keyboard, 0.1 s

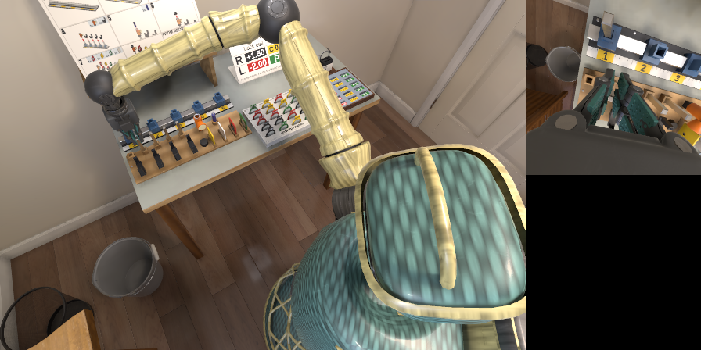R -438 737 600, -7 99 12, 87 0 49, 9. Base. Camera 817, -1 86 51, 100 1 0

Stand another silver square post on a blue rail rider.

> r3 x9
